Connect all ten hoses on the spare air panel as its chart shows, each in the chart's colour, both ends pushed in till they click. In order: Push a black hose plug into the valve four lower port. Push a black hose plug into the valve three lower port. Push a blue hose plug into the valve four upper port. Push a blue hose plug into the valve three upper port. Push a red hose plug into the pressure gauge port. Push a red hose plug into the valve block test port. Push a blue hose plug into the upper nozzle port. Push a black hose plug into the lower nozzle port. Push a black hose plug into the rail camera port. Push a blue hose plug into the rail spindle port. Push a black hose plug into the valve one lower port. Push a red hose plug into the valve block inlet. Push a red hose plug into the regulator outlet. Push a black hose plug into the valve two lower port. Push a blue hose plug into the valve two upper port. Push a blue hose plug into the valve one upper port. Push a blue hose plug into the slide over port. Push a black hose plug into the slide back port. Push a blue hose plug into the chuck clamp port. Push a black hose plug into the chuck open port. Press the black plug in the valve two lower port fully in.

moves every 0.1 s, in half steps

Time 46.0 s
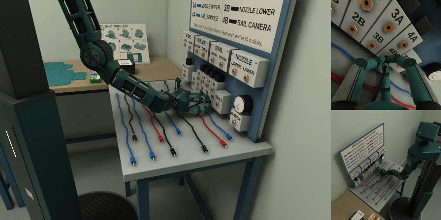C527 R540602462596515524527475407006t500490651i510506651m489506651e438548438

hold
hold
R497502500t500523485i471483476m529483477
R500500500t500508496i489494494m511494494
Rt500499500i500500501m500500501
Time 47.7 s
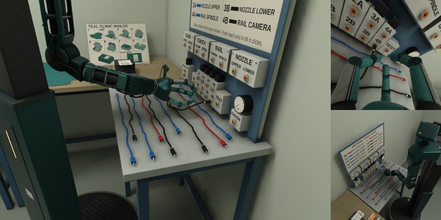C527 R522589451597525503509478403024t500480651i518510652m482510652e406551442

R495490444504536512500
R504498442502536513500
R508504441504536515500
R513506440504534515500
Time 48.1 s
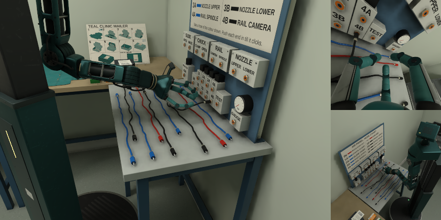C527 R522589438592535479486480403027t500478652i519511653m481511652e403550442

R514508439502534516500
R516510441501536514500
R515512444502536516500
R514516442502536516500
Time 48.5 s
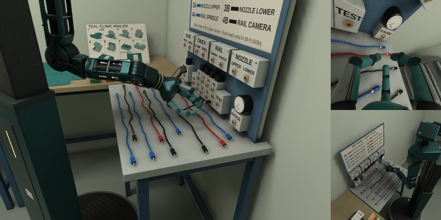C527 R525591425579544459465478409027t500478652i519511653m481511652e408551441

R516516441502536516500
R515518444504536515500
R514518445505536516500
R513520448503536518500
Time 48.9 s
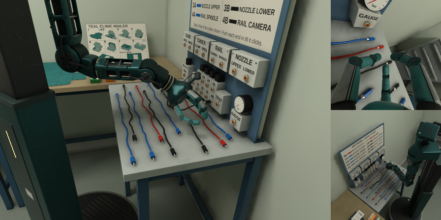C527 R528595413561553442445475420027t500478652i519511653m481511652e418551440

R514518449502536516500
R514518455502536516500
R512518459502536516500
R511516464502534516500
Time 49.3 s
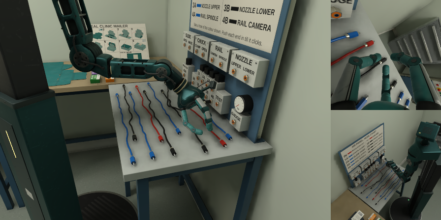C527 R530599402538560430430469436027t500478652i519511653m481511652e430550439

R510514467504534515500
R510512470502532513500
R508512474503526510500
R505508484502516506500
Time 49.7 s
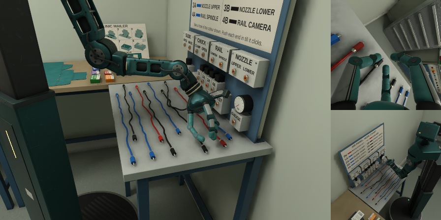C527 R531602396516564425421463452027t500478652i519511653m481511652e443547437

hold
R499500498
hold
hold
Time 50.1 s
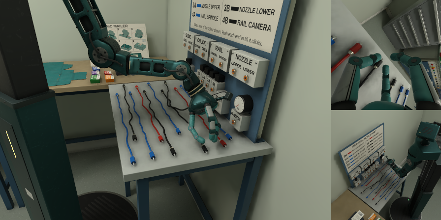C527 R531602395513564425420462454027t500478652i519511653m481511652e445546437

hold
R490514500
R480528500
R480534500
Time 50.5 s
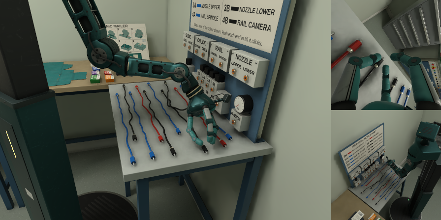C527 R529605395513564425420462454027t500478652i519511653m481511652e443547437

R492528499t500503500i497498500m502499500
R498520501t500505500i495497500m504498500
R501510502501500502500t500505500i495497500m504498500
R501506502t500504500m504497500
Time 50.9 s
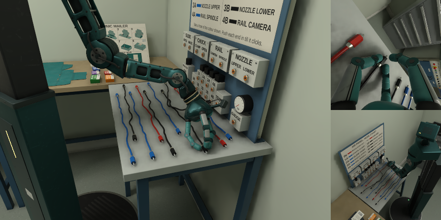C527 R528609395513564425420462454018t500483652i515509653m484509652e444546437

R500506500t500503499i495497498m504497498
Rt500507497i490494494m510494495
R499506498t500509495i487492492m513493492
R499506498m512493493
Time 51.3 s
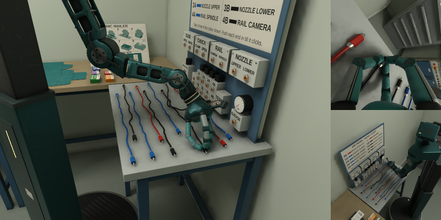C527 R529610395513565425420462453006t500486651i505503648m487507651e444546437

R500508500t500510495i493496496m513492493
Rt500519489i483490487m524486483
R498510501t500529480i472484474m535480469
Rt500529480i472484473m535480469
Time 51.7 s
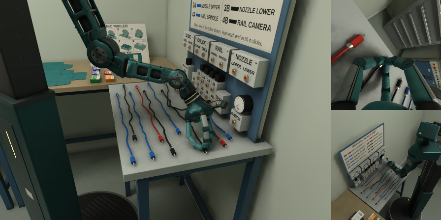C527 R529610395514564424420462454001t500489650i502501646m489506650e444546437

R498512501501500502500i474485474
Rt500526482i475485475m534480469
hold
hold
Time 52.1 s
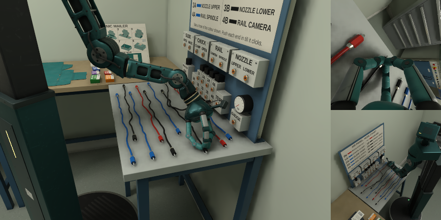C527 R529610395514564424420462454000t500490650i501501646m489506650e444546437

R498510501
R497506500
R496496501501498502500
R494482502501494502500
R489466506498482501500
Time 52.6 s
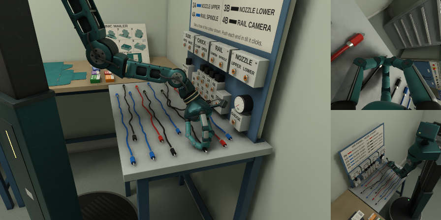C527 R528608395515565425421462452000t500490650i500500645m489506651e442547437

R480456510494470502500t500521486i481489482m529483475
R468450517492464503500t500519489i483490486m526484479
R461448522494462505500t500522486i480489482m530483474
R456452528494462505500t500525483i477487478m533481470
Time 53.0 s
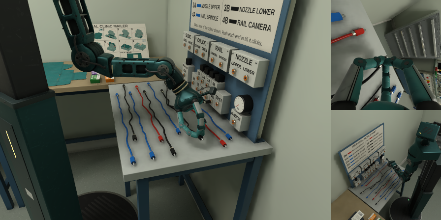C527 R523598398531562428436458436000t500489650i500500645m489506651e428550438

R456458535494462505500t500526482i476486476m534480468
R461462544495464504500
R470466553495464504500
R481472562492462503500
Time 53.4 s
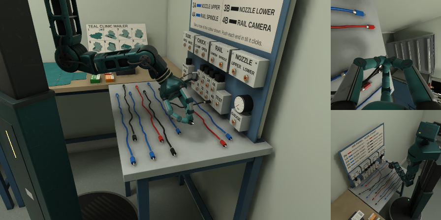C527 R515590408548561437456454423000t500490650i500500645m490506651e414551440

R490478567492462503500
R500484570494464505500t500527481
R507488570495464504500t500525483i478487479m532482471
R512492569495462504500i478487478m533481470
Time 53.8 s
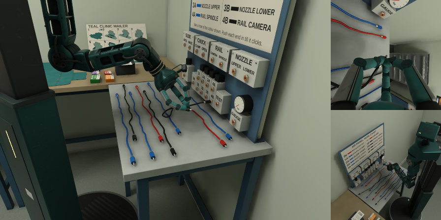C527 R515586423562559449479449416000t500490650i500500645m490506651e410551441

R512494569495462504500i478487479m532481471
R512494569494462505500t500520488i483490486m527485478
R510494570494462505500t500523485i480489482m530483474
R511496572495462504500t500526483i477487478m533481470
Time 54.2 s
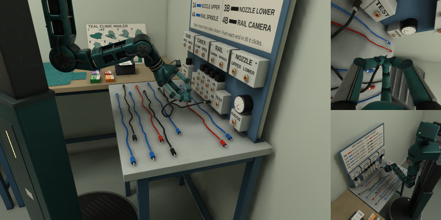C527 R518585438572559464504445417000t500489650i500500645m490506651e411551440

R513500570495462504500t500527481i476486476m534480468
R513502570495462504500t500525483i478487479m532481471
R513504570496462505500t500520488i484490486m527485478
R513506568496462505500t500519488i484491486m526485479
